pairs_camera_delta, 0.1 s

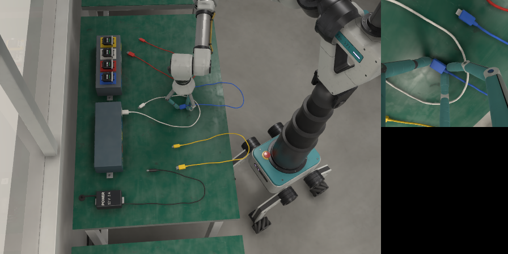R -19 -87 1753, 4 43 90, 99 -15 2, 23, tips 0 -33 199, 9 6 200, -8 5 200. Base. Camera 1544, 6 -45 -89

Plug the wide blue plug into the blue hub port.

position x=+0 y=+0 z=+2 rotation rx=-0.2 ry=-1.5 rz=+0.8 grip=-16 thumb thumb_x=+0 thumb_y=+2 thumb_z=+0 index index_x=-5 index_y=-3 index_z=-2 middle middle_x=+3 middle_y=-2 middle_z=-2 | base forward=+0 left=+0 turn_left=+0.0
